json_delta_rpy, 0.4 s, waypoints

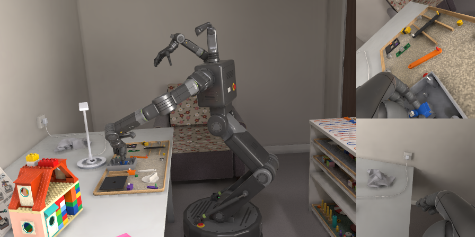R 461 -225 478, -5 41 -91, 99 12 0, 96, tips 15 -12 123, 21 106 124, 4 106 125, -13 107 122, -28 104 102. L 369 522 42, 0 -1 -100, -34 94 -1, 2, tips 16 -36 124, 17 -61 125, 6 -45 62, -10 -43 56, -22 -42 51. Base. Camera -648 1992 696, 41 -88 -24, -91 -40 -7

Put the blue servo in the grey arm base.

{"right": {"position": {"x": -0.1, "y": -0.1, "z": 0.0}, "rotation": {"roll": 0.1, "pitch": 0.1, "yaw": 0.0}}, "left": {"position": {"x": -0.2, "y": -0.3, "z": -3.3}, "grip": 0.00, "thumb": {"thumb_x": 4.2, "thumb_y": -27.2, "thumb_z": -12.2}, "index": {"index_x": 3.6, "index_y": 25.5, "index_z": -11.6}, "middle": {"middle_x": 0.0, "middle_y": -0.1, "middle_z": 0.0}, "ring": {"ring_x": -0.3, "ring_y": 0.6, "ring_z": 0.1}, "little": {"little_x": 0.4, "little_y": 0.0, "little_z": 0.2}}}
